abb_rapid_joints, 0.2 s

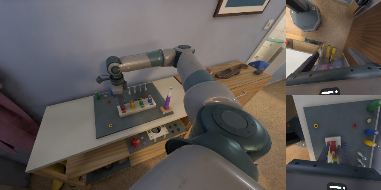R joints 84 54 -88 119 -95 90 12, 525 -275 95, 0 0 -100, 79 -61 0, 34. L joints -18 118 17 113 114 -77 29, 470 480 256, 0 0 -100, 0 100 0, 128. Torso joints 714. Base. Head -44 44. Camera 114 -56 603, 51 -50 -70, -70 -72 0
T_ROB_R: MoveAbsJ [84.1,53.7,-87.8,118.6,-94.5,89.5,12.2], vmax, fine, tool0;
T_ROB_R: g_MoveTo 34.1;
T_ROB_L: MoveAbsJ [-17.5,117.9,16.6,113.4,113.6,-77.1,29.1], vmax, fine, tool0;
T_ROB_L: g_MoveTo 128.0;
Set_torso [713.8];
Set_base [0.0,0.0,0.0];
Set_head [-44.1,44.1];

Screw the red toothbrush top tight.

T_ROB_R: MoveAbsJ [85.9,53.8,-89.4,118.8,-93.7,88.8,-22.6], vmax, fine, tool0;
T_ROB_L: MoveAbsJ [-17.2,118.0,16.7,113.2,114.0,-77.6,28.9], vmax, fine, tool0;
Set_torso [709.4];
Set_base [0.0,-0.1,0.0];
